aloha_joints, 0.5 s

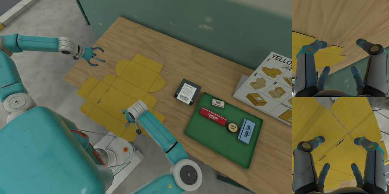R joints 83 40 -70 111 94 -75 -20, 374 -34 861, -10 27 -96, -27 92 29, 88, tips 0 -54 123, 48 0 123, 0 48 123, -48 0 123. L joints 75 98 -78 121 79 -44 -37, 488 391 902, 54 -15 -82, -3 98 -20, 88, tips 0 54 123, 47 0 123, 0 -47 123, -47 0 123. Torso joints 349. Base. Camera 312 -251 1632, 25 29 -92, 71 -70 -4
[1.310, 1.716, -1.368, 2.104, 1.385, -0.765, -0.649, 0.70, 0.000, 0.054, 0.123, 0.047, 0.000, 0.123, 0.000, -0.047, 0.123, -0.047, 0.000, 0.123, 1.446, 0.700, -1.229, 1.942, 1.634, -1.315, -0.356, 0.70, 0.000, -0.054, 0.123, 0.048, 0.000, 0.123, 0.000, 0.048, 0.123, -0.048, 0.000, 0.123, 0.349, 0.000, 0.000, 0.000]

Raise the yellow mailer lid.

[1.159, 1.757, -1.322, 1.794, 2.318, -0.661, -1.749, 0.48, 0.000, 0.037, 0.123, 0.036, 0.000, 0.123, 0.000, -0.035, 0.123, -0.035, 0.000, 0.123, 1.306, 0.628, -1.241, 2.264, 1.204, -1.078, 0.015, 0.47, 0.000, -0.036, 0.123, 0.033, 0.000, 0.123, 0.000, 0.033, 0.123, -0.032, 0.000, 0.123, 0.349, 0.000, 0.000, 0.000]
